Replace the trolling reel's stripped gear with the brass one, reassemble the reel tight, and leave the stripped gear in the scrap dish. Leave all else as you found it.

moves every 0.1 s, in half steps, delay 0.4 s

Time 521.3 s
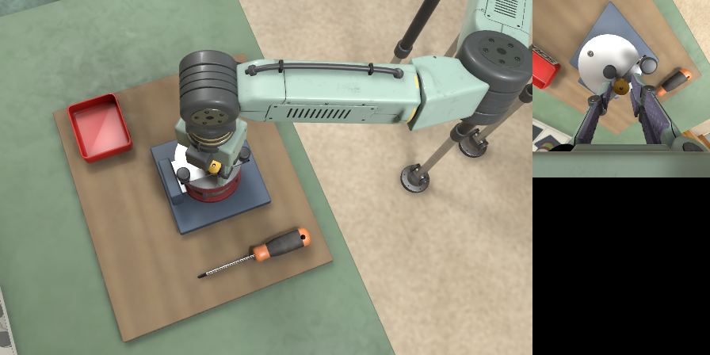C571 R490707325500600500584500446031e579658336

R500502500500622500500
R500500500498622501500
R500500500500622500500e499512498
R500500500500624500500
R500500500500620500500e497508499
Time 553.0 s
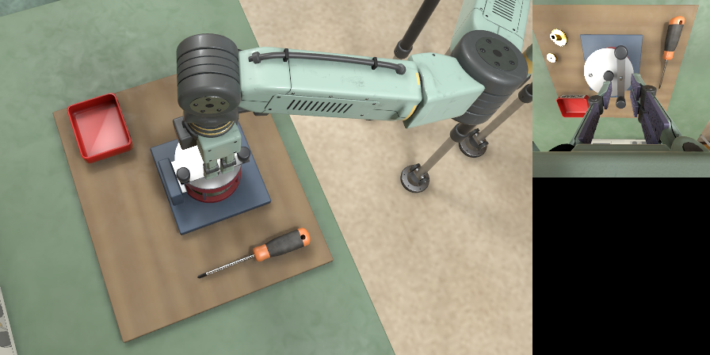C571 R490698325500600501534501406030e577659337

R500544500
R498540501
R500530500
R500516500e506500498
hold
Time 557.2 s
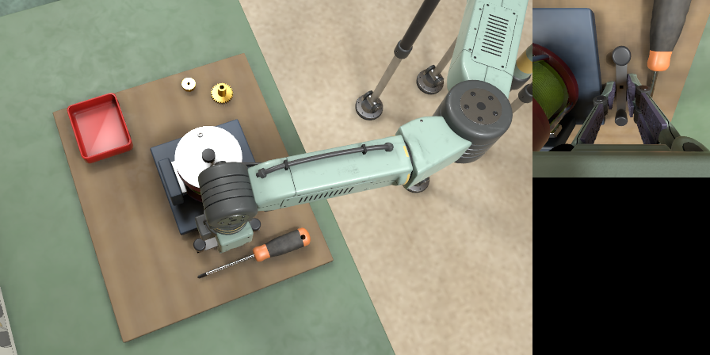C571 R495737303500600501534501406022e582679330

R502448499498506501500
R504440499494514502513e507462502
R508450498489532506500
R511468496485552507500
R517480493480572510500
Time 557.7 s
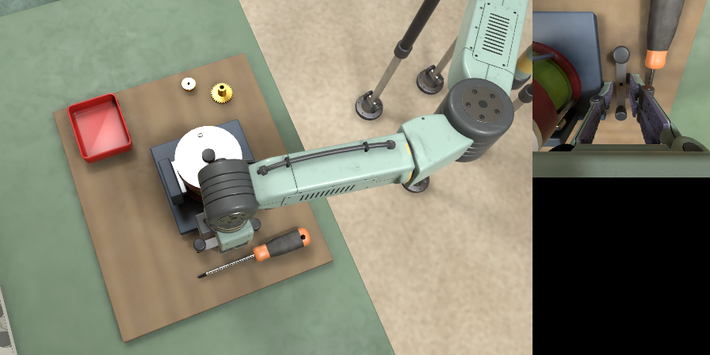C571 R496733303500600500534500406027e582678330

R520482491474586512500e576492482
R523482493473594513500e585496484
R521482493473594513500e582504487
R521484493473594513500e587516489
R523486493468596512500e584520493
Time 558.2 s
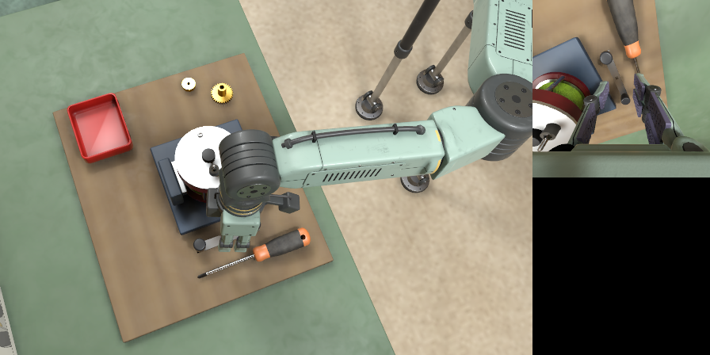C571 R498723302491599489490488401040e590672329

R525488492464594511500e585524496
R525494492457588509506e584526501
R527498492447582510500e590532505
R529504493438578511500e593538510
R531508492434574510500e598538517
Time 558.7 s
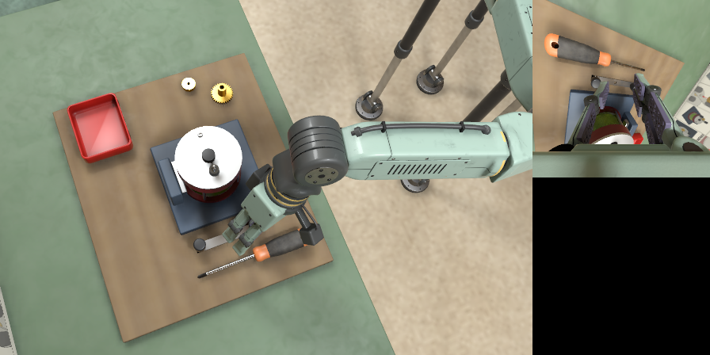C571 R504719300466592480424460449040e612674326

R531510492434570510500e593542523
R529508493438564511500e586546526
R523506495449556510500e571538526
R516504497464538507500
R510504499478522505500
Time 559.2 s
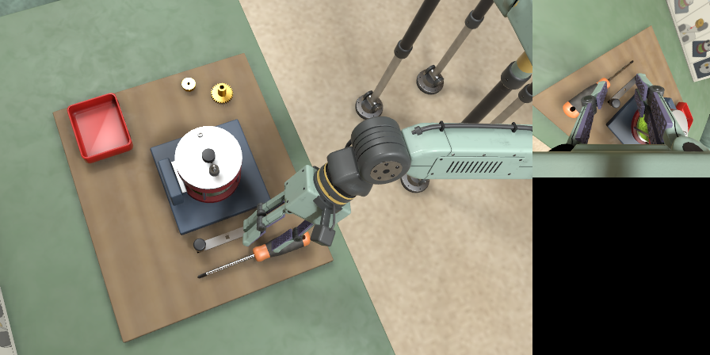C571 R512719298440574470421450535046e635682328

R506502498488512502500
hold
hold
hold
R505508503495502510500
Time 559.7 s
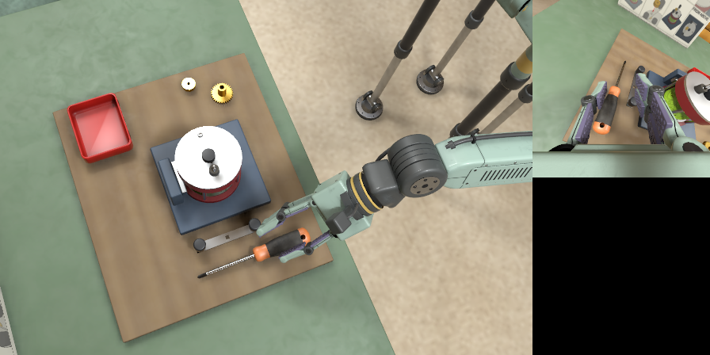C571 R517720297424559471445466576046e651690334

R512516505487504519500
R523526507478504530500
R526532509472506538500
R526536511471508541500
R524538509472506538500
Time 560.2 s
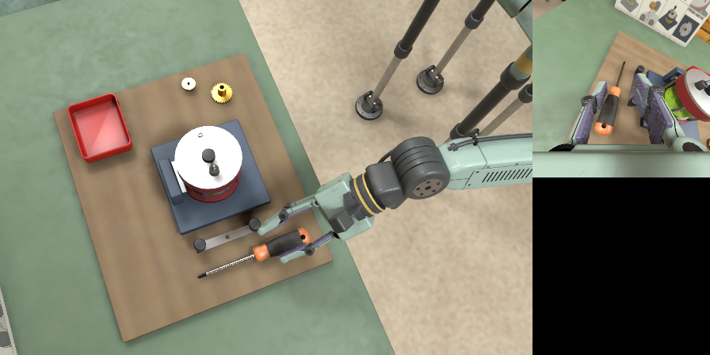C571 R518721298422554470448467579046e653692335

R517536507480504529500
R510538505486502523500
R503534503491502518500
R501532502493500513460
R500520500498500507460
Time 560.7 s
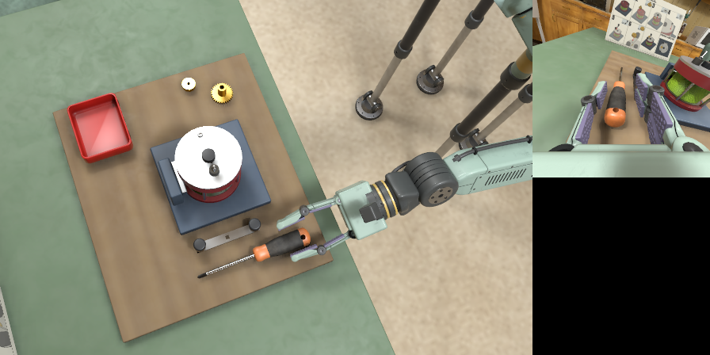C571 R524730300408519466461473588046e665720349

R500506500501500502460
R500500500500500500460
R500500500500500500465
hold
hold
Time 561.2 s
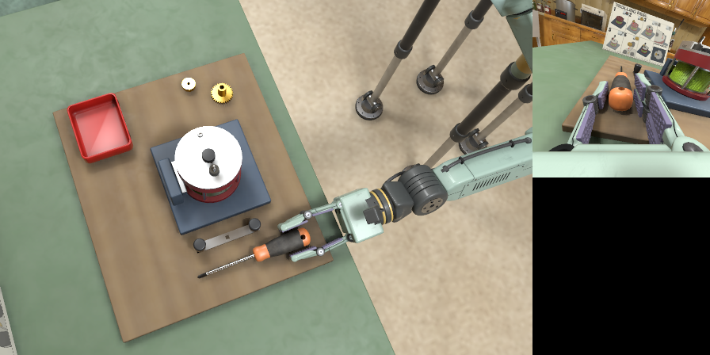C571 R525737301406506466466474590038e665732357

hold
hold
hold
R500484500
R500464500
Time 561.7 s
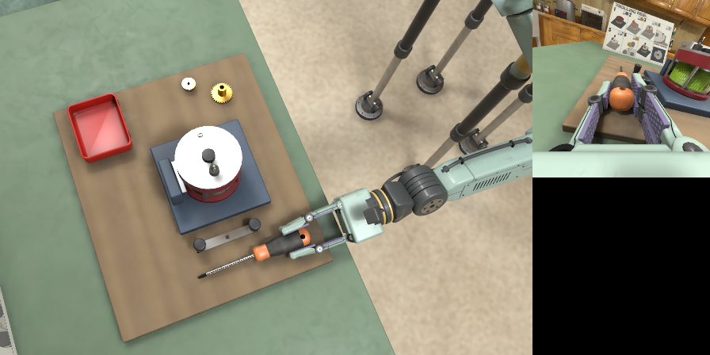C571 R525737301406506466466474590031e665732357

R500436500501500496500
R501414502504500492500e505452475
R501400502508500485500e504420461
R497398505510500478500e503388451
R494398506512498471500e495354445
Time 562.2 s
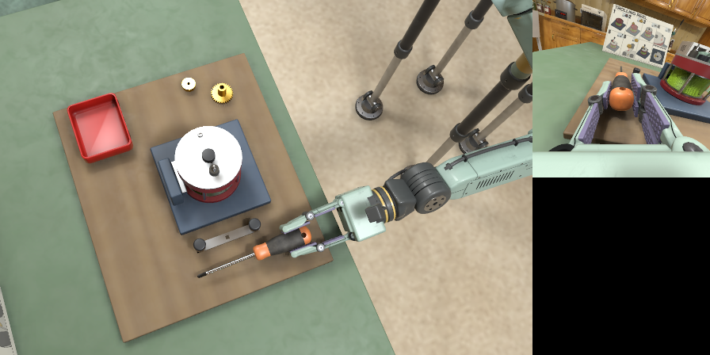C571 R525732300406507466465474590031e666731356

R492398507515498468500e482326451
R487398506516498465500
R482402503518496465500
R476400510520494464500
R471402520525488465500
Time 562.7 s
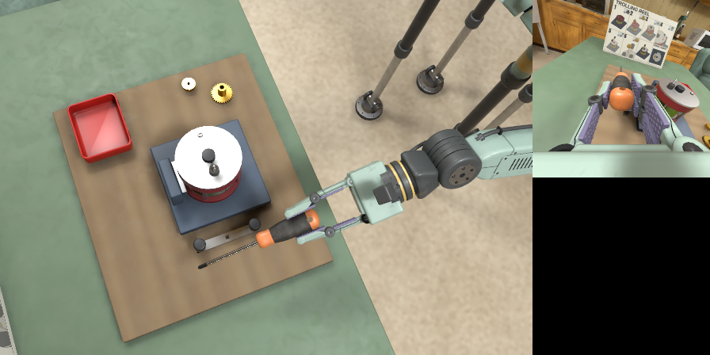C571 R524706301410528466459473587031e666706345

R466408532529480466500e405386490
R463420543532472469500e393422486
R461434556536460474500e383452480
R462446566540450479500e377466482
R462458573541444483500e376478486
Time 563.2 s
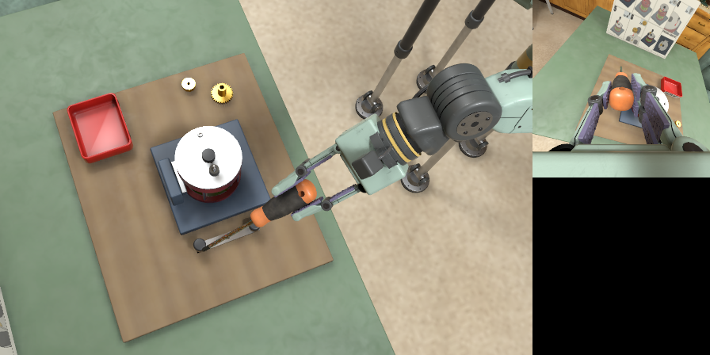C571 R518680305427562470444472578031e653663339

R465470570539440485500e377492490
R468478565538440486500e382492499
R468482558536440487500e387494508
R471482553536440487500e399486519
R470484551538440486500e410480526
